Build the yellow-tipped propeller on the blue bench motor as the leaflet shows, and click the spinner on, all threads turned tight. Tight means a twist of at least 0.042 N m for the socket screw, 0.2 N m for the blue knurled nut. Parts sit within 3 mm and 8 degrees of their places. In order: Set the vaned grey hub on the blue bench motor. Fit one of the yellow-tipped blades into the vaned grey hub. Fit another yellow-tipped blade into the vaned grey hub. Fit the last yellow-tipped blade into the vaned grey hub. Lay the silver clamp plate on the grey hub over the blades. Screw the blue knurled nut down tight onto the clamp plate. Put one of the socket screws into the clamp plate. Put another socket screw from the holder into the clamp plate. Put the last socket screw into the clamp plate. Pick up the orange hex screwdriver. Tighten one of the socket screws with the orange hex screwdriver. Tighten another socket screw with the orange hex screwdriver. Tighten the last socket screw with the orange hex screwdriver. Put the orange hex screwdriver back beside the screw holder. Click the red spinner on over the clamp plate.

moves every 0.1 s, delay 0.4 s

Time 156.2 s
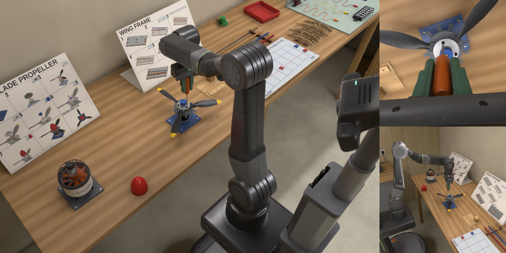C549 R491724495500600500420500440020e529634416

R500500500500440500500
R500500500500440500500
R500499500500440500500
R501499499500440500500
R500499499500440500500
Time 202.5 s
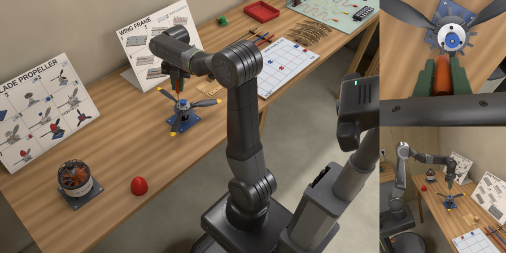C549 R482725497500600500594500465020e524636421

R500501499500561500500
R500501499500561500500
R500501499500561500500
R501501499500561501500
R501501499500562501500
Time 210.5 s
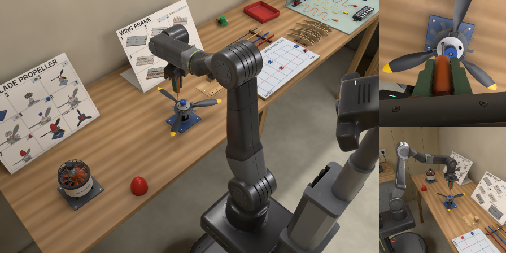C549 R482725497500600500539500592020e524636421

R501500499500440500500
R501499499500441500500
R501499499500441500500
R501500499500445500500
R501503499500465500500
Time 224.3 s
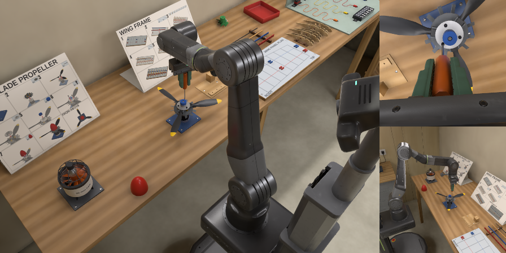C549 R489725503500600500412500453020e525636424

R500502500500562500500
R500502500500561500500
R500502500500561501500
R500502500500561501500
R500502500500561500500
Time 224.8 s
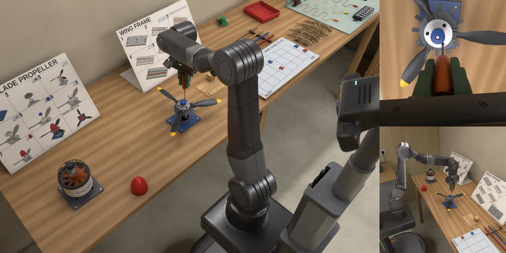C549 R488725503500600501426500567020e525636424

R500502500500561500500
R500501500500557500500
R501498499500537500500
R500495499500511500500
R500495499500479500500
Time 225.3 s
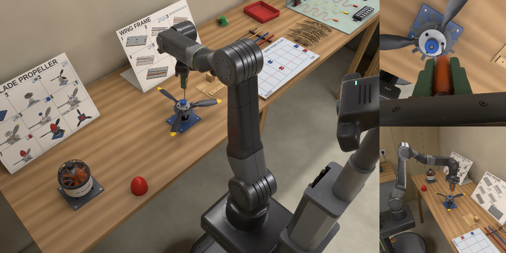C549 R488725504500600500527500596020e525636424

R500498499500453500500
R501499499500442500500
R501499498500440501500
R501499498500440501500
R500499498501440500500
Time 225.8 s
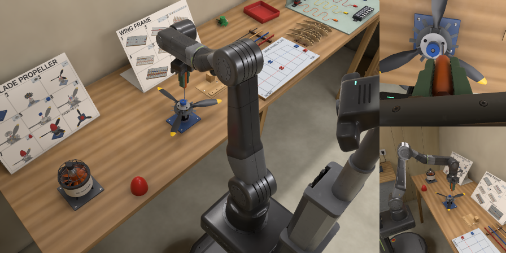C549 R488724504500600500546500589020e525636424

R500499499501440500500
R501499499500440500500
R502500499500440500500
R501500499500440500500
R501499498500440500500
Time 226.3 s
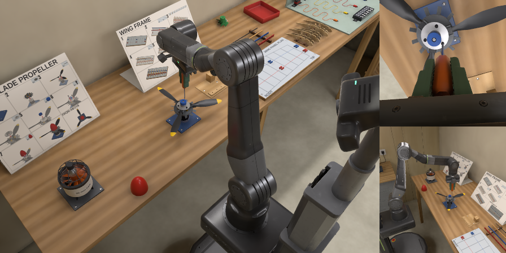C549 R488724503500600500441499580020e525636423

R501499499501440500500
R501499499501440500500
R501499499500440500500
R501499500500440500500
R501500500501440500500
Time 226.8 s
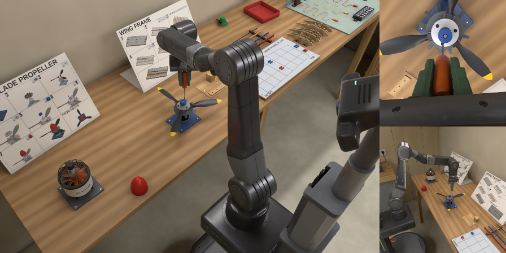C549 R489724503499600500402499483020e525636424

R501499500501440500500
R501499499501440500500
R500499499500440500500
R500499499500440500500
R500499500501439500500
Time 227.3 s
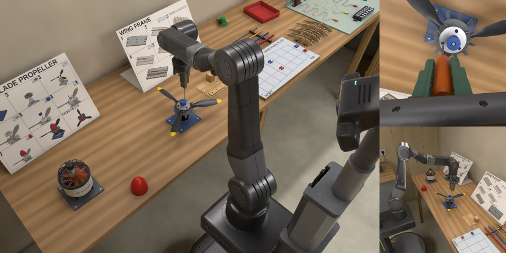C549 R489724504499600500472500404020e525636424

R500499500501439500500
R500499499501440500500
R500500499500444500500
R500503499500465500500
R500506500500487500500
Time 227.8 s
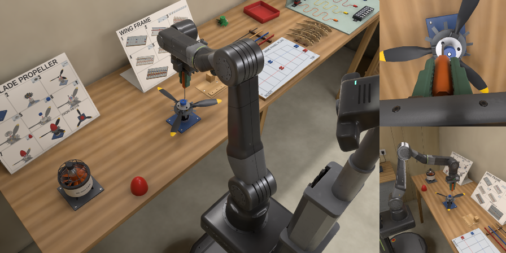C549 R489724504500600500574500433020e525636424

hold
hold
R501502499500525500500
R501502499500550500500
R501502499500560500500
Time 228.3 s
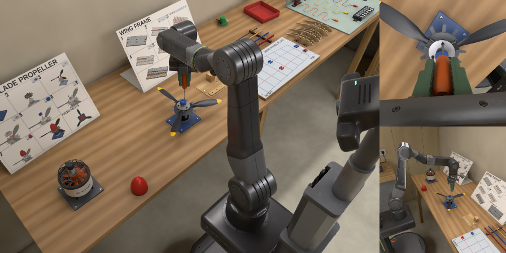C549 R489725504500600500600500491020e525636424

R501502499500561500500
R501502499500561500500
R501502499500561500500
R500502499500561500500
R500502498500562500500
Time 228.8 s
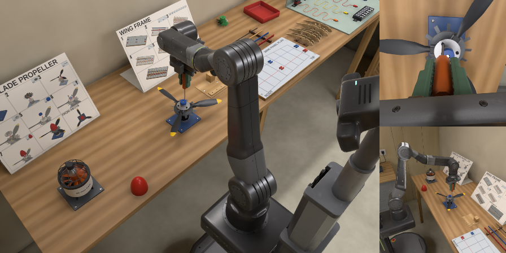C549 R489725504500600500572500431020e525636424

R500502498500562500500
R500502499499561501500
R500502499499561501500
R500502499499561500500
R500502499500561500500
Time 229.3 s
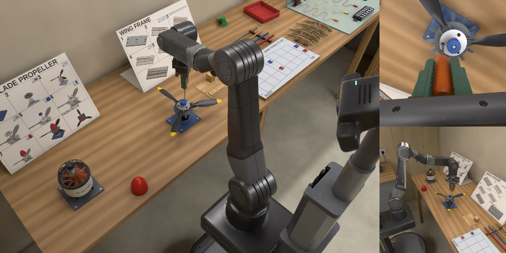C549 R489725503500600501470501405020e525636424

R500502499500561500500
R500502499500561500500
R499502499499561500500
R500502499499562500500
R500502499500562500500
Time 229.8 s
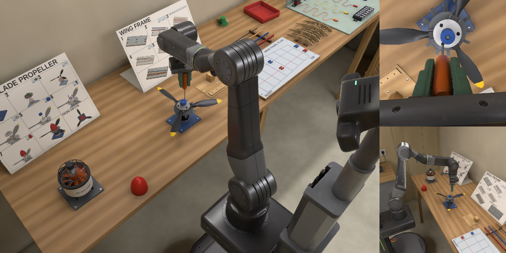C549 R489725503500600500401500485020e525636424

R500502499500561500500
R500502500500561500500
R500502500499561500500
R500502500500561501500
R501502499500561500500
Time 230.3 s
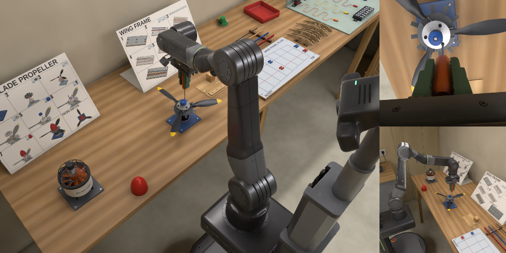C549 R488725503500600501443499582020e525636424

R500501499500557500500
R500498500500537500500
R500495499500511500500
R500495499500478500500
R501497498500453500500
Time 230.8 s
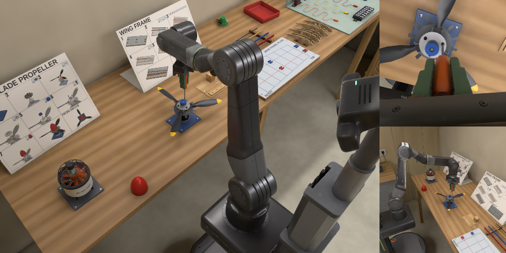C549 R488725504500600500547500588020e525636424

R501499499500442500500
R500499499500440501500
R500500499500440500500
R501499498501440500500
R501499498500440500500
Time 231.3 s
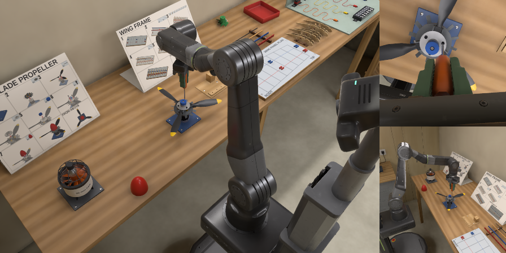C549 R488724504500600500525500597020e525636424

R501499498500440500500
R501500499500440500500
R501499499500440500500
R501499499500440500500
R501499499501440500500
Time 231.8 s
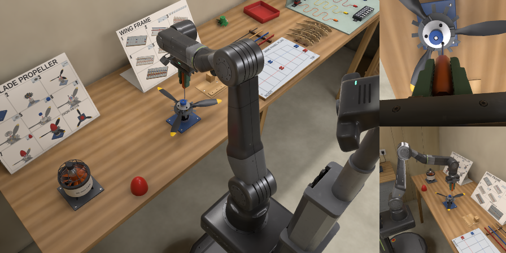C549 R488724503500600500424500565020e525636423

R501500499501440500500
R501499499500440500500
R501499500500440500500
R501499500500440500500
R501500499501440500500
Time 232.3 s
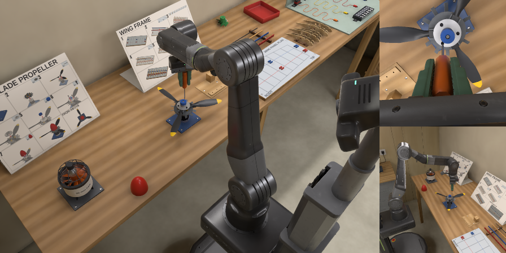C549 R489724503500600500408500461020e525636423

R501500499501440500500
R500499500501440500500
R500499500500440500500
R500499500500440500500
R500499500501440500500
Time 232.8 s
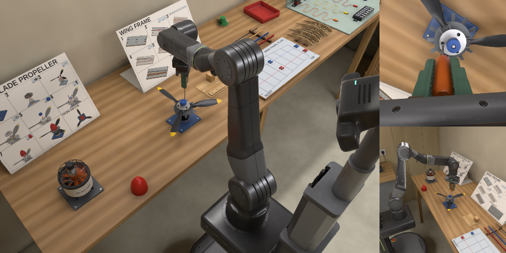C549 R489724504500600500494500400020e525636424

R500499499501440500500
R500500499500444500500
R500503499500464500500
R500505499
R501504499500498500500
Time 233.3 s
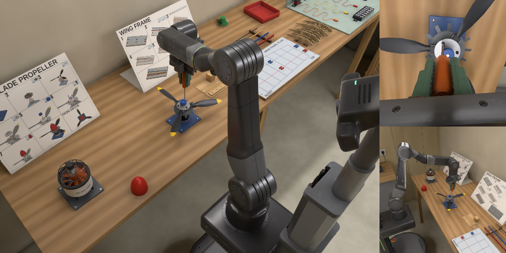C549 R489724504500600500587500450020e525636424

hold
R500502499500500500500
hold
R500502499500504500500
R501502499500525500500
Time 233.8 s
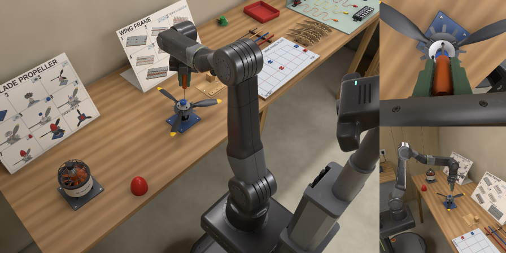C549 R489725504500600500600500491020e525636424

R501502499500548500500
R501502499500559500500
R501502499500561500500
R501502499500561500500
R501502499499561500500
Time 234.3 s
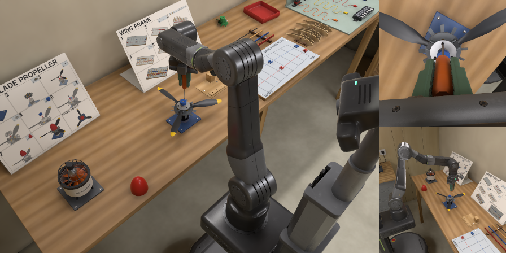C549 R489725504500600500595500468020e525636424

R501502499499561500500
R500502498500561500500
R500502498500561500500
R500502498500561500500
R500502499499562501500
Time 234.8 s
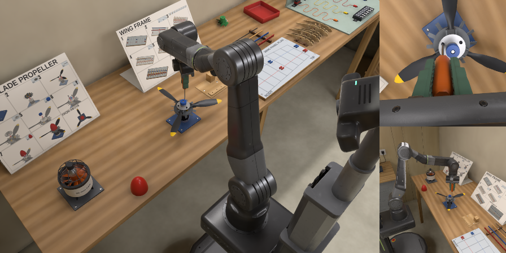C549 R489725504500600500514500401020e525636424

R500502499499562500500
R500502499499561500500
R499502499500561500500
R500502499500561500500
R500502499500561500500
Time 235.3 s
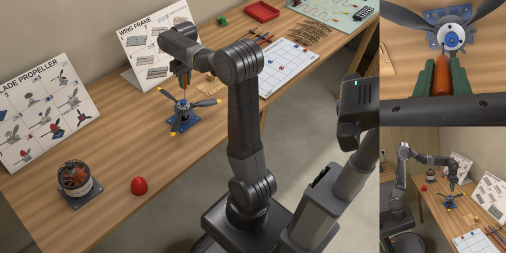C549 R489725503499600500417500444020e525636424

R500502499500562501500
R500502499500562500500
R500502500499561500500
R500502500499561500500
R500502500500561500500
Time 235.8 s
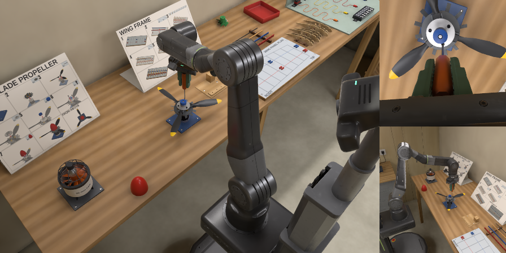C549 R489725503500600500413500549020e525636424

R500502499500561500500
R500502500500561500500
R501501500500558500500
R501498499500537500500
R500496499500510500500
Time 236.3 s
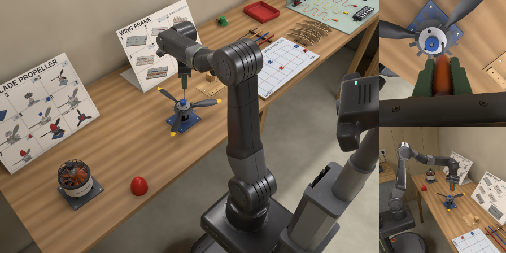C549 R488725504500600500505500600020e525636424

R500495499500478500500
R500497499500454500500
R500499498501443500500
R500499498500440500500
R501499498500440500500
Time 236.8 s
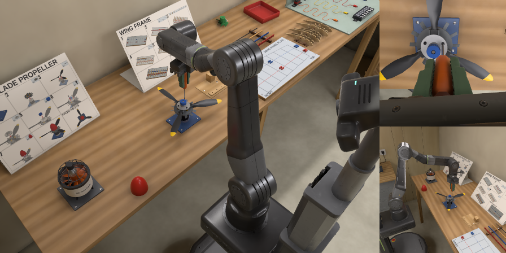C549 R488725504500600500560500580020e525636424

R501500499500440500500
R501499499500440500500
R501499499500440500500
R501499499500440500500
R501499498500440500500
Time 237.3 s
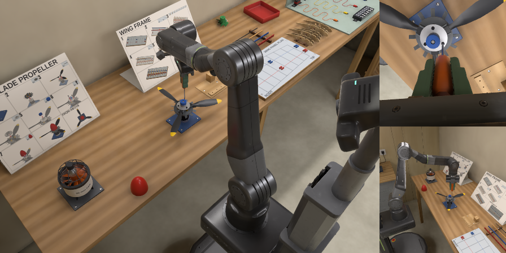C549 R488724503500600500460500592020e525636424

R501499499500440500500
R501500499500440500500
R501500499500440500500
R501499499500440500500
R501499500501440500500
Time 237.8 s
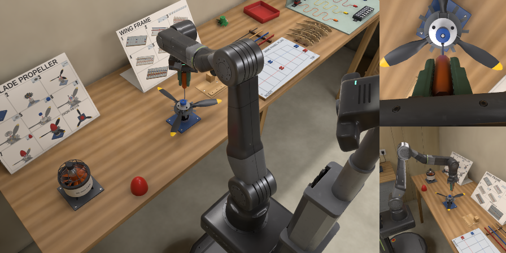C549 R489724503500600500400500505020e525636423

R501499500501440500500
R501499499500439500500
R501499499500439500500
R501500500500440500500
R500499500501440500500
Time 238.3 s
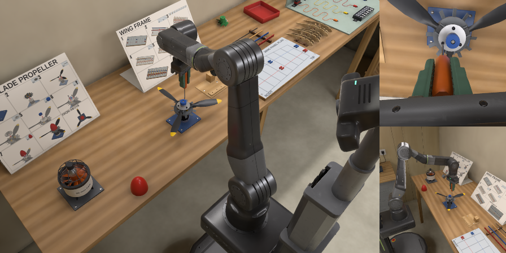C549 R489724504500600500451500413020e525636424

R500499500501440500500
R500499499500440500500
R500500499500440500500
R500500499500444500500
R500502499500465500500
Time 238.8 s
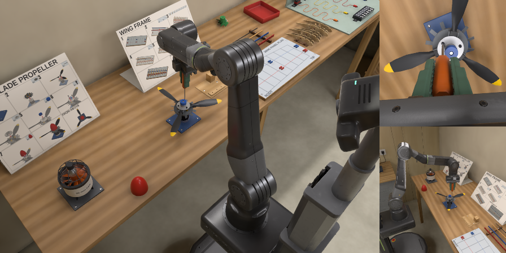C549 R489724504500600500557500418020e525636424

R500505499500487500500
hold
hold
R501502499500525500500
R501502499500549500500
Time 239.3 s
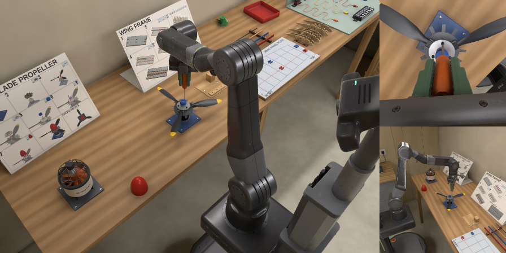C549 R489725504500600500600500490020e525636424

R501502499500560500500
R501502499500561500500
R501502499500561500500
R501502499499561500500
R500502499499561500500
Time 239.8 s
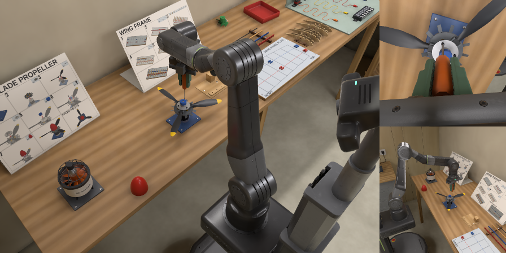C549 R489725504500600500591500458020e525636424

R500502498500561500500
R500502498500562500500
R500502499500562500500
R500502499499561500500
R500502499499561500500
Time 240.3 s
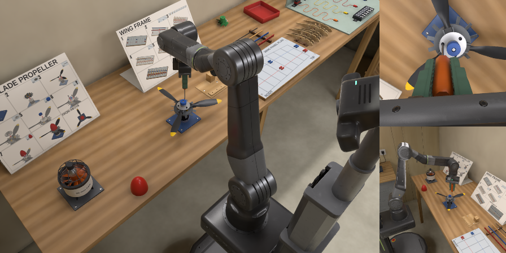C549 R489726504500600500492500400020e525636424

R500502499500561501500
R500502499500561500500
R500502499500561500500
R500502499500562500500
R500502499500562500500
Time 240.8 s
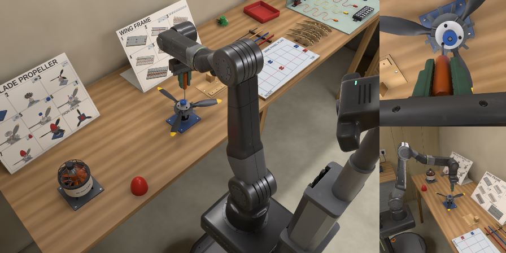C549 R489726503500600500407500463020e525636424

R500502500499561500500
R500502500499561500500
R500502500500561500500
R500502499500561500500
R500502499500561500500
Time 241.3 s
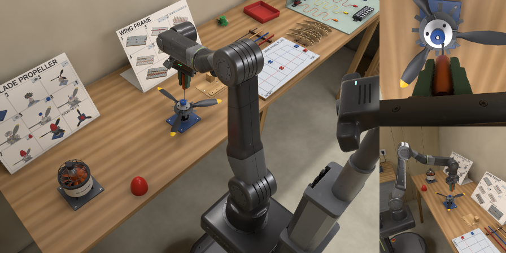C549 R488726503500600501426500567020e525636424

R501502500500561500500
R501501500500557500500
R501498499500537500500
R500496499500511500500
R500495499500479500500
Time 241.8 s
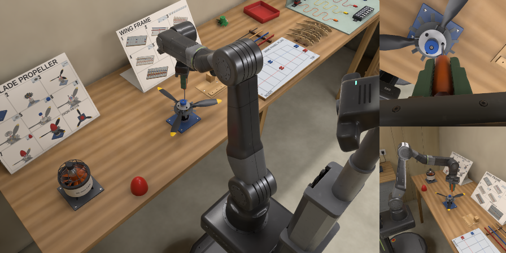C549 R488726504500600500527500596020e525636424

R500497499500454500500
R500499498500442500500
R500499498500440500500
R501499499500440500500
R501499499500440500500
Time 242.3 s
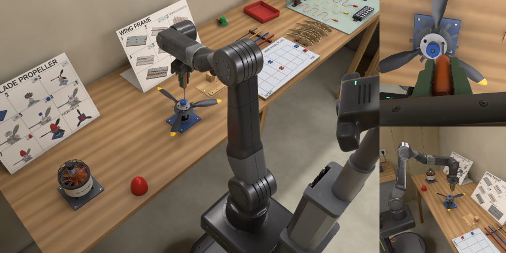C549 R488725504500600500546500589020e525636424

R501500498500440500500
R501499498500440501500
R501499499500440501500
R501499499501440500500
R501500499501440500500
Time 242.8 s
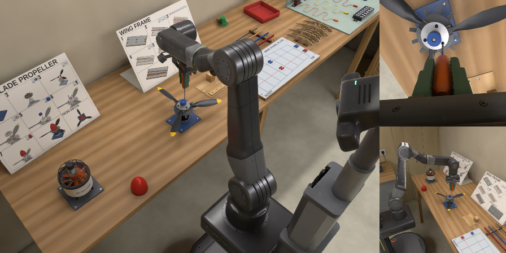C549 R488724504500600500441500581020e525636424

R501499499500440500500
R501499499500440500500
R501499499501440500500
R501499500501440500500
R501499500501440500500
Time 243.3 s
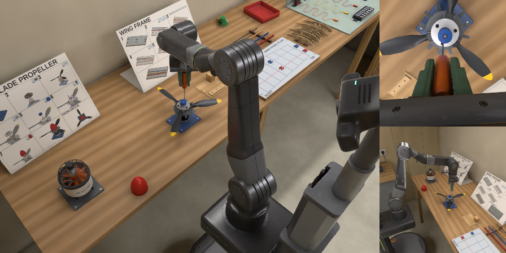C549 R489725503499600500402499483020e525636423

R501500500500440500500
R501500499500439500500
R500499500501439500500
R500499500501440500500
R500499499501440500500
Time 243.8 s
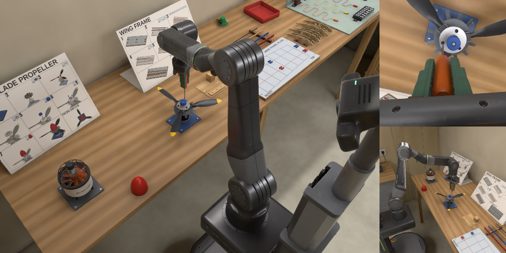C549 R489724504499600500472500404020e525636424

R500499499500440500500
R500499499500440500500
R500500500501444500500
R500503499501465500500
R501505499500487500500
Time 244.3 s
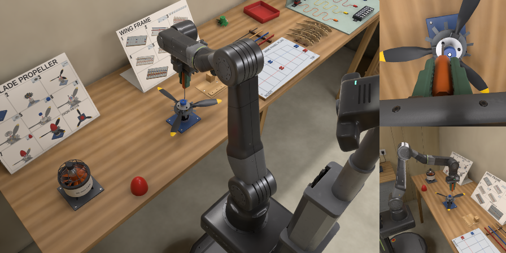C549 R489725504499600500574501433020e525636424

R501504499
hold
hold
R500502499500525500500
R501502499500549500500
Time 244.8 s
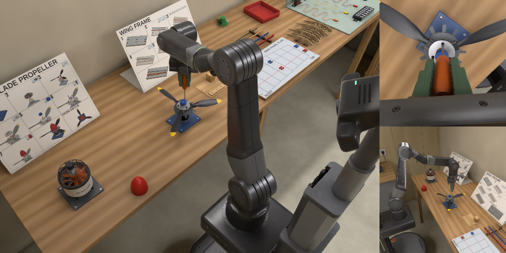C549 R489726504500600500600500491020e525636424

R501502499500560500500
R501502499500561500500
R500502499499561500500
R500502499499561500500
R500502499500562500500
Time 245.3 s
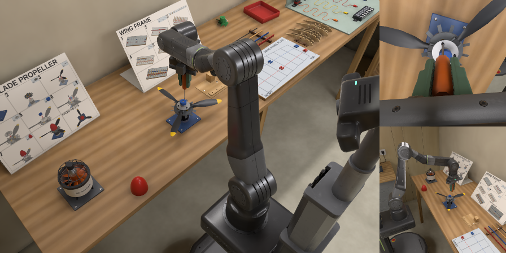C549 R489726504499600500586501449020e525636424

R500502498500562500500
R500502499500561500500
R500502499499561500500
R500502499499561501500
R500502499500561501500
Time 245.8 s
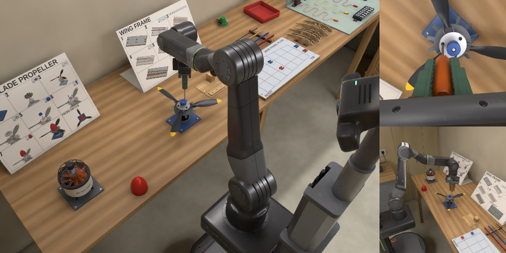C549 R489726504500600500491500400020e525636424

R500502499500561500500
R499502499500561500500
R500502499500562500500
R500502499500562500500
R500502499499561501500
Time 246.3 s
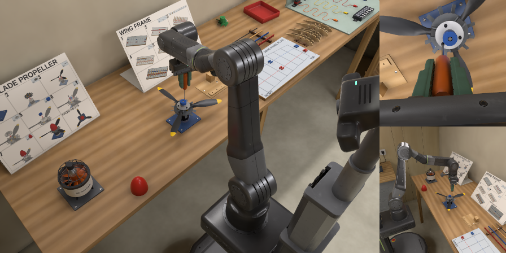C549 R489726503499600500407500463020e525636424

R500502500499561500500
R500502500499561500500
R500502499500561500500
R500502499500561500500
R500502500500562500500
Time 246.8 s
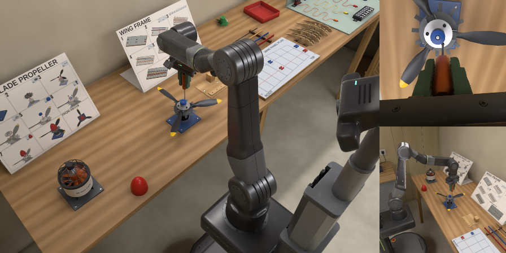C549 R489726503500600500419499559020e525636424

R500502500499562500500
R500501500500557500500
R500498499500536500500
R500495499500510500500
R500495499500479501500
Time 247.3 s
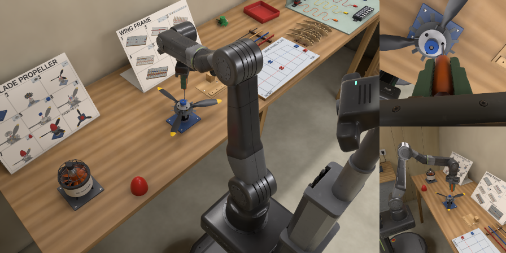C549 R488726504500600500528500596020e525636424

R500495498500454501500
R501498498501443500500
R501499499501441500500
R501500499500441500500
R501500498500441500500
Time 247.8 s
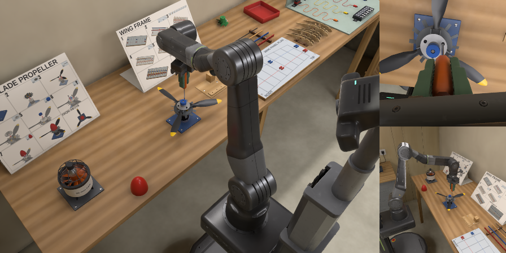C549 R488725504499600500545500589020e525636424

R500499498500441500500
R501499498500441500500
R501499499500440500500
R501500499501444500500
R501503499501465500500
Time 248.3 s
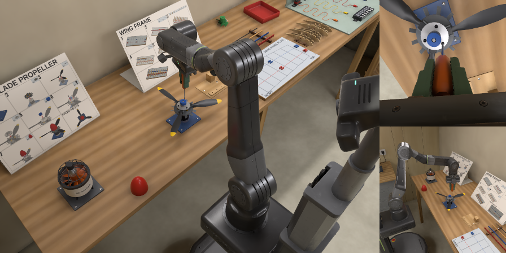C549 R488725504500600500451500587020e525636424

R501505499500487500500
R500504499
hold
hold
R500502499500503500500
